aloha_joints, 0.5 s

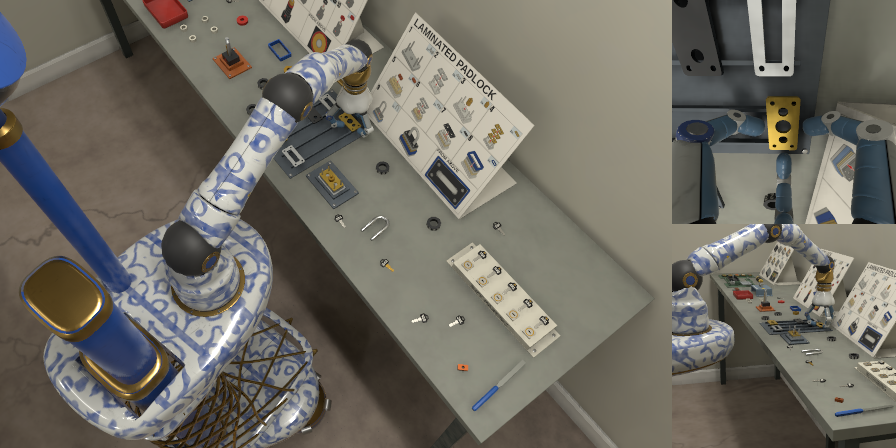R joints 0 58 11 66 -11 58 57, 647 54 12, -2 -1 -100, 70 -71 -1, 46, tips 0 -31 132, 27 15 133, -27 15 133. Torso joints 540. Base. Camera -172 -545 1285, 38 31 -87, 62 -78 0
[0.007, 1.012, 0.190, 1.147, -0.195, 1.017, 0.993, 0.32, 0.000, -0.031, 0.132, 0.027, 0.015, 0.133, -0.027, 0.015, 0.133, 0.540, 0.000, 0.000, 0.000]

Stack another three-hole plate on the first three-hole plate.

[0.007, 1.012, 0.190, 1.150, -0.195, 1.013, 0.993, 0.22, 0.000, -0.023, 0.133, 0.020, 0.011, 0.133, -0.021, 0.012, 0.133, 0.540, 0.000, 0.000, 0.000]
